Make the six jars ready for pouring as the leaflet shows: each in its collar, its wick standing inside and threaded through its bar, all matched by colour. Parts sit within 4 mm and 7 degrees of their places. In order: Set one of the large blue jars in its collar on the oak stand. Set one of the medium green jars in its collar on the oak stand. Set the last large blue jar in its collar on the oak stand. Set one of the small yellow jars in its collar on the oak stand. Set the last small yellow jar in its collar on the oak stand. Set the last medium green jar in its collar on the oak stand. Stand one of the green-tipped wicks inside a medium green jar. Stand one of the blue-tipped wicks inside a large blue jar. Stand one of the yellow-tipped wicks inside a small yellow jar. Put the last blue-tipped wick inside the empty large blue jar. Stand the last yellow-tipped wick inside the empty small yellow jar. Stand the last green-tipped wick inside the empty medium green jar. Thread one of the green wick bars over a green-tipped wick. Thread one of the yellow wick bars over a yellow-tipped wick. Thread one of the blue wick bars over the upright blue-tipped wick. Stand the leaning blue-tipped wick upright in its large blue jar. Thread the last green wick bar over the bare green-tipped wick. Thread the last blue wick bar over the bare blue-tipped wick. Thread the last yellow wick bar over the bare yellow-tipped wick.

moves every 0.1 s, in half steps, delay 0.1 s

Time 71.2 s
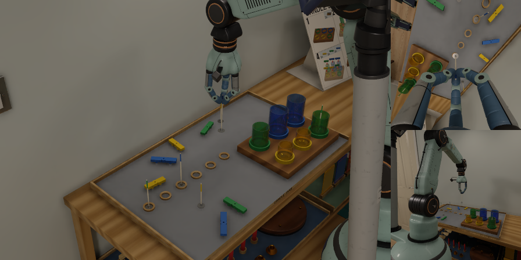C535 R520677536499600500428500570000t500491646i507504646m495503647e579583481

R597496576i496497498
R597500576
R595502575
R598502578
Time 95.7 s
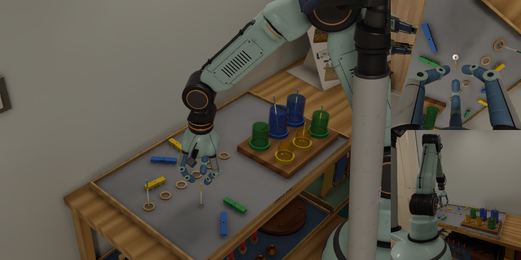C535 R503708490500600500428500570028t500478647i519511646m481511646e565587476

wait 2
R501516499t500505500i496498500m504498500
R503532500
R503534500t500505500i496498500
R500528500t500505500i496498500m504498500
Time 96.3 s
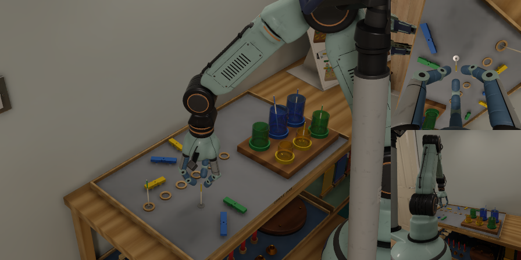C535 R503712490501600500428500570022t500482647i517509646m483510646e564588476

R500524500t500505500i496498500m504498500
R500518500t500505500i496498500m504498500
R500510500t500505500i496498500m504498500
Rt500505500i496498500m504498500
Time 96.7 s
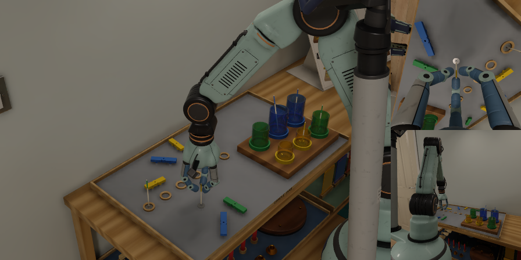C535 R503717490500600500428500570012t500488647i513507646m487507646e560590477

Rt500505500i496498500m504498500
Rt500505500i496498500m504497500
Ri496498500m504497500
Ri495497500m504497500
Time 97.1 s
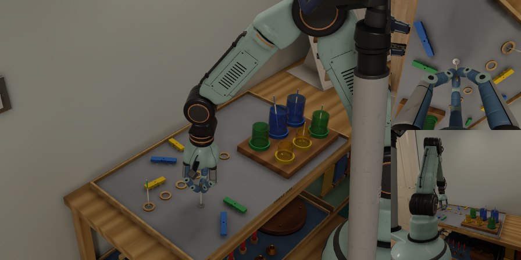C535 R503717490500600500428500570001t500494647i509505647m491505647e560590477

Rt500503498i496498498m504498498
Rt500504497i496498496m505498496
R500496500
R501476501i496498497m504498497
